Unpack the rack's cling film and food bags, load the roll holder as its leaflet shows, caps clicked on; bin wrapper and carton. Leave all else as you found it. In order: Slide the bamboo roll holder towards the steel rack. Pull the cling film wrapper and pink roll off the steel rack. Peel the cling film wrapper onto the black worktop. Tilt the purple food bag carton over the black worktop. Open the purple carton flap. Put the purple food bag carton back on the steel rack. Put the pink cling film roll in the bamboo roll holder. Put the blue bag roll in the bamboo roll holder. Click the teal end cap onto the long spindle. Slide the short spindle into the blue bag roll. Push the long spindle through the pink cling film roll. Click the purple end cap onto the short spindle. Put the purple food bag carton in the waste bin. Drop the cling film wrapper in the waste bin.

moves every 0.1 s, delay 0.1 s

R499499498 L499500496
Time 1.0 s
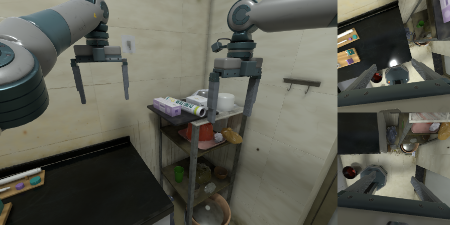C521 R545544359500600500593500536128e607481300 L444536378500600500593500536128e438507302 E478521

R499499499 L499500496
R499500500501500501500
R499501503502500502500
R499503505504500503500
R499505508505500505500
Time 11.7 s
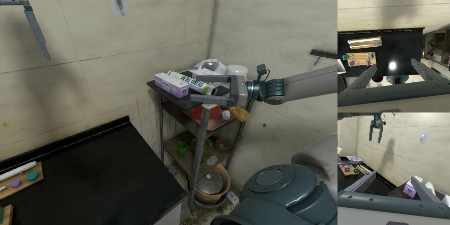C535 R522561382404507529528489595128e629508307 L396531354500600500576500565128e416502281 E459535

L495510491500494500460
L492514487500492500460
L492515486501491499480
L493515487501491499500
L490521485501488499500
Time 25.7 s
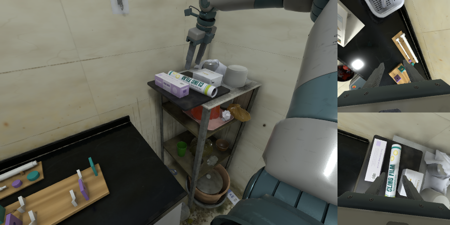C535 R527558433487595529573490567063e587492345 L313583261504592540483462591070e349538160 E459535

hold
hold
R501516503
R500532507500499501500
R500542509
R500542508
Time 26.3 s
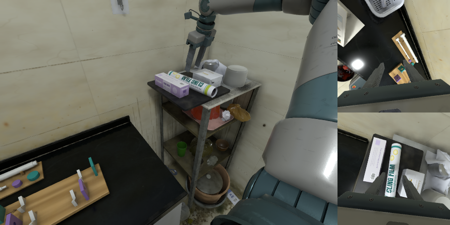C535 R527563434487595529573490567063e587494347 L314583261504592540483461591070e349538160 E459535

R499537505
R499534504e495510511
R498531503
R498528503
R499520502
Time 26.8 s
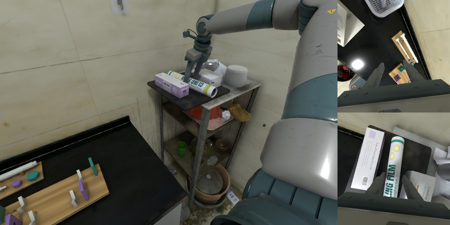C535 R526580437486595529573490568063e587500351 L314583261504592540483462591070e349538160 E459535

R500510501
hold
hold
hold
R501499499500500500496
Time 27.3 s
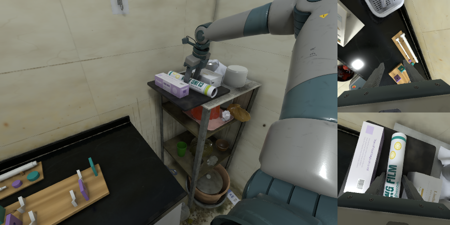C535 R526585438486595529573490568063e587502352 L314583261504592540483462591070e349538160 E459535

hold
R501499499500500500496
hold
R501499499500500500496
hold
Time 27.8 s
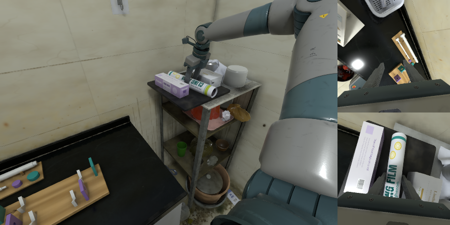C535 R526585438486595529573490568055e587502352 L314583261504592540483462591070e349538160 E459535

R501499499500500500496
hold
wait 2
R502485497
R502471495
R503459493
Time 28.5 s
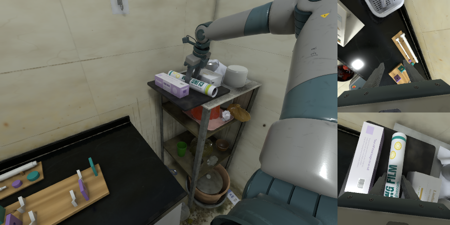C535 R526583437486595529573490568051e587502352 L314583261504592539483462591070e349538160 E459535

R503456491500498501500
R501458488500496503500
R499462484500493506500
R497466479500489510500
R494470474500485513500e533518489
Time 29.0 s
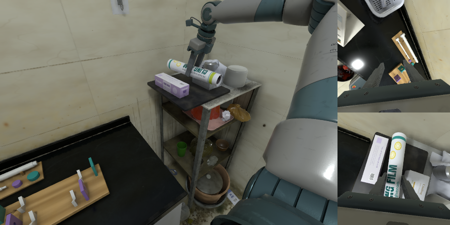C535 R526566433480594528569493572051e591498347 L314583261504592540483462591070e349538160 E459535

R491473468499483515500e535525490
R489477464499482516500e534530491
R487480460499483517500
R485484456498483517500
R483487452498483517500
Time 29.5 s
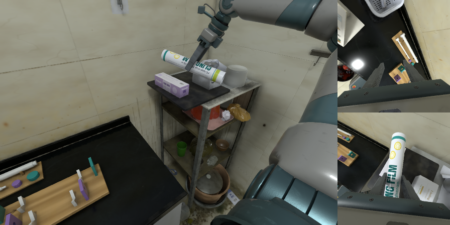C535 R522556419454586519550507586051e606509342 L314582261504592540483462591070e349537160 E459535

R483490450498483517500
R483494451498485517500
R484497453497487516500
R484499456497488514500
R485501460497489512500e491586522
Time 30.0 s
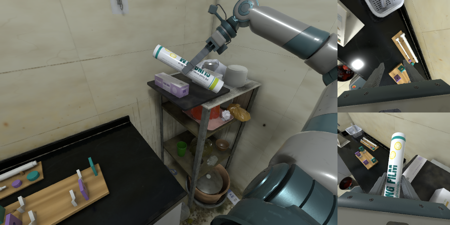C535 R514553399431573505526519595051e618533342 L313582261504592540483462591070e348537160 E459535

R486502465498491510500e483584522
R488504468498492509500e481571517
R488506465498492510500e481564510
R484508454497490514500e479570504
R480511445497489517500
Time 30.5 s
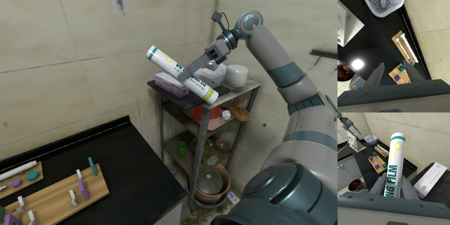C535 R508554384421561493510524597051e612567350 L314582261504592540483462591070e349538160 E459535

R477515439496487519500
R476519437496487520500
R475522437496487521500
R475525439497488521500e473580468
R476528441497489521500e472578460
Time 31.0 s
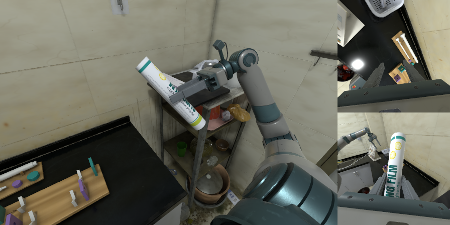C535 R498563359410536476486528595051e601602346 L314583261504592540483462591070e349538160 E459535

R477531445497489522500e467578452
R478533449497490522500
R479536455498491522500
R481539461499492522500
R484542468500492523500
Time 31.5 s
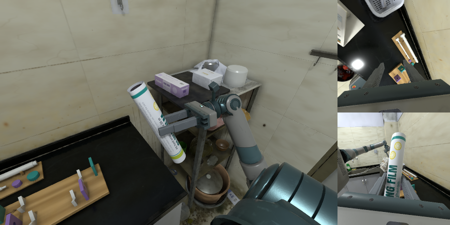C535 R488577338408505462464523590051e587635325 L314582261504592540483462591070e349537160 E459535

R487544477501493523500
R490545486502494523500
R493546496503495523500 L501499500
R496540502504497520500
R498526503503498513500
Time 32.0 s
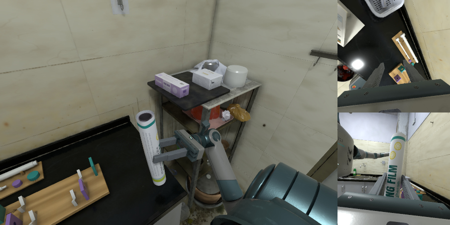C535 R482596331416475453450506586051e567656296 L314583262504592540483462591070e349538160 E459535

R500512502
hold
hold
hold
hold
hold
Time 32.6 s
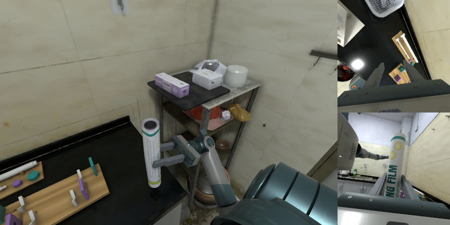C535 R482601332418469451449500586051e561658292 L314583262504592540483462591070e349537160 E459535

hold
R502499501
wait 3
R501506500
R501514500
R501519500
